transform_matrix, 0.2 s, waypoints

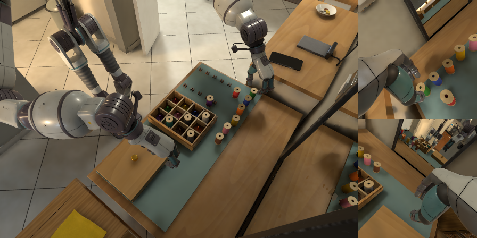R 796 -294 182, -2 0 -100, 98 18 -2, 42, tips 21 27 153, 30 89 154, 6 89 154. L 897 257 95, 0 -1 -100, -97 26 0, 41, tips 21 -27 153, 30 -89 154, 6 -89 154. Camera 1025 -485 899, -32 41 -85, 79 61 -1
right matrix: -0.181 0.983 -0.016 0.796 0.983 0.181 0.003 -0.294 0.006 -0.015 -1.000 0.182; gripper: 0.042; thumb: 0.021 0.027 0.153; index: 0.030 0.089 0.154; middle: 0.006 0.089 0.154
left matrix: -0.257 -0.966 -0.003 0.897 -0.966 0.257 -0.006 0.257 0.007 0.001 -1.000 0.095; gripper: 0.041; thumb: 0.021 -0.027 0.153; index: 0.030 -0.089 0.154; middle: 0.006 -0.089 0.154

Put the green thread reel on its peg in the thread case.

right matrix: -0.173 0.985 -0.013 0.796 0.985 0.173 0.002 -0.295 0.004 -0.013 -1.000 0.182; thumb: 0.022 0.027 0.153; middle: 0.006 0.090 0.154
left matrix: -0.257 -0.966 -0.003 0.897 -0.966 0.257 -0.007 0.257 0.007 0.001 -1.000 0.096
